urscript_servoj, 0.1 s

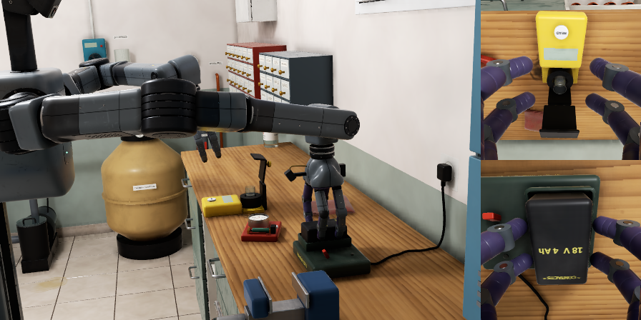R joints 98 35 -113 62 -75 77 114, 740 -210 81, 0 0 -100, 0 100 0, 69, tips 22 -44 176, 22 43 176, -22 44 176, -22 -44 176. L joints 113 75 -105 140 88 -84 -28, 519 230 199, 22 -1 -97, 4 100 0, 59, tips 22 39 176, 22 -39 176, -22 -39 176, -22 40 176. Torso joints 648. Camera 322 -1485 578, 16 96 -23, 98 -18 -5
servoj([1.7165, 0.6074, -1.9723, 1.0738, -1.3121, 1.3508, 1.9814]) # right
rq_move(139) # right
set_thumb([0.022, -0.044, 0.176]) # right
set_index([0.022, 0.043, 0.176]) # right
set_middle([-0.022, 0.044, 0.176]) # right
set_ring([-0.022, -0.044, 0.176]) # right
servoj([1.9745, 1.3142, -1.8386, 2.4369, 1.5301, -1.4703, -0.4874]) # left
rq_move(155) # left
set_thumb([0.022, 0.039, 0.176]) # left
set_index([0.022, -0.039, 0.176]) # left
set_middle([-0.022, -0.039, 0.176]) # left
set_ring([-0.022, 0.040, 0.176]) # left
set_torso([0.648])

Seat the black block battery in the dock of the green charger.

servoj([1.7429, 0.6130, -1.9629, 1.0813, -1.3084, 1.3813, 1.9832]) # right
rq_move(129) # right
set_thumb([0.022, -0.048, 0.176]) # right
set_index([0.022, 0.048, 0.176]) # right
set_middle([-0.022, 0.049, 0.176]) # right
set_ring([-0.022, -0.049, 0.176]) # right
servoj([1.9749, 1.3156, -1.8384, 2.4383, 1.5301, -1.4707, -0.4874]) # left
rq_move(154) # left
set_thumb([0.022, 0.040, 0.176]) # left
set_index([0.022, -0.040, 0.176]) # left
set_middle([-0.022, -0.040, 0.176]) # left
set_ring([-0.022, 0.040, 0.177]) # left
